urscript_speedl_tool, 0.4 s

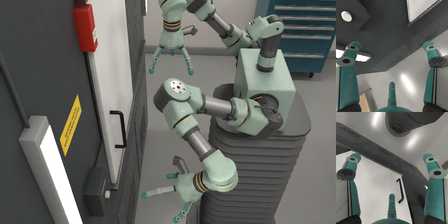R 16 705 1028, 0 100 0, -5 0 -100, 142, tips 0 -82 147, 71 41 147, -71 41 147. L -8 922 604, -70 70 15, 22 0 98, 142, tips 0 82 147, 70 -41 147, -71 -41 147. Camera 2128, 0 68 74, 100 0 0

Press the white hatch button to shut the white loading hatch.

speedl(in_tool([-0.003, 0.000, 0.001, 0.00, 0.00, 0.00]), a=5) # right
rq_move(0) # right
set_thumb([0.000, 0.000, 0.000]) # right
set_index([0.000, 0.000, 0.000]) # right
set_middle([0.000, 0.000, 0.000]) # right
speedl(in_tool([-0.004, 0.002, -0.001, 0.00, 0.00, 0.00]), a=5) # left
rq_move(0) # left
set_thumb([0.000, 0.000, 0.000]) # left
set_index([0.000, 0.000, 0.000]) # left
set_middle([0.000, 0.000, 0.000]) # left
